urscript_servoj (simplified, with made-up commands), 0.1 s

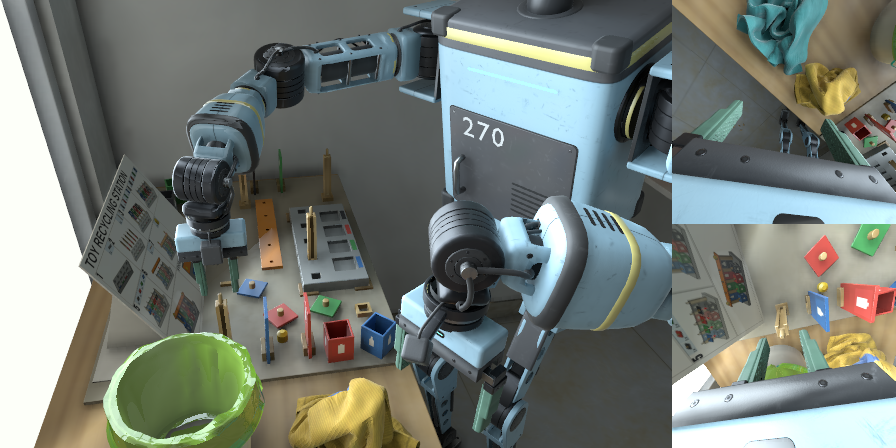R joints 102 24 -106 61 -82 74 -23, 598 -208 189, 0 1 -100, -86 51 1, 42. L joints 92 37 -74 86 80 -98 47, 535 227 269, 0 0 -100, 0 -100 0, 110. Torso joints 491. Base. Camera 908 465 771, -55 -64 -54, -76 65 1
right: servoj([1.7843, 0.4180, -1.8543, 1.0630, -1.4382, 1.2983, -0.4092])
right: rq_move(157)
left: servoj([1.6020, 0.6481, -1.2950, 1.5017, 1.3915, -1.7036, 0.8198])
left: rq_move(0)
set_torso([0.491])
set_base([0.000, 0.000, 0.0000])

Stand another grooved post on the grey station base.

right: servoj([1.7793, 0.4170, -1.8551, 1.0593, -1.4400, 1.2938, -0.4074])
set_base([0.000, 0.000, -0.0002])
